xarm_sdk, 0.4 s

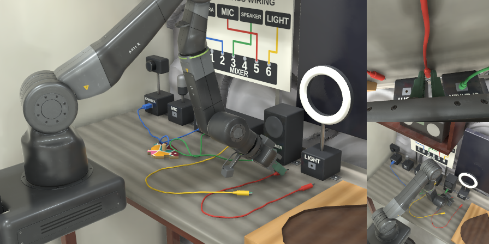R 586 -231 18, 72 -12 -69, 16 99 -1, 11. Base. Camera -447 -1090 679, 59 72 -36, 76 -65 -3
arm.set_servo_cartesian([586.2, -231.2, 18.3, -179.6, 46.7, 171.0])
arm.set_gripper_position(82)
base.move(0.0, 0.0, 0.0)

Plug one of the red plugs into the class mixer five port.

arm.set_servo_cartesian([566.4, -208.1, 77.1, -179.7, 48.5, 172.3])
arm.set_gripper_position(0)
